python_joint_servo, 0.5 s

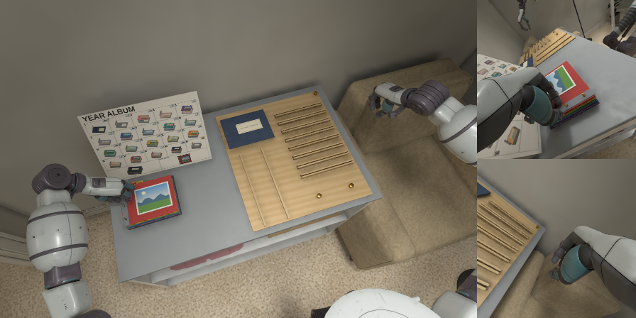R joints 151 64 -103 96 77 -65 28, 846 -427 173, 4 -12 -99, 100 8 3, 13, tips 21 42 154, 30 75 154, 6 75 154. L joints 121 68 -73 64 123 -97 -85, 740 588 76, 1 -4 -100, -7 100 -4, 13, tips 21 -41 154, 30 -75 154, 6 -75 154. Torso joints 239. Base. Camera 320 239 1080, 43 -9 -90, -22 -98 0
right.servo_j([2.638, 1.123, -1.791, 1.676, 1.343, -1.142, 0.490])
right.gripper.move(0.013)
right.move_thumb(0.021, 0.042, 0.154)
right.move_index(0.030, 0.075, 0.154)
right.move_middle(0.006, 0.075, 0.154)
left.servo_j([2.115, 1.187, -1.267, 1.122, 2.140, -1.692, -1.489])
left.gripper.move(0.013)
left.move_thumb(0.021, -0.041, 0.154)
left.move_index(0.030, -0.075, 0.154)
left.move_middle(0.006, -0.075, 0.154)
torso.move(0.239)
base.move(0.000, 0.000, 0.000)

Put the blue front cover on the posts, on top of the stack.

right.move_index(0.030, 0.076, 0.154)
left.servo_j([2.143, 1.182, -1.246, 1.115, 2.131, -1.729, -1.462])
left.gripper.move(0.014)
left.move_index(0.030, -0.074, 0.154)
left.move_middle(0.006, -0.074, 0.154)
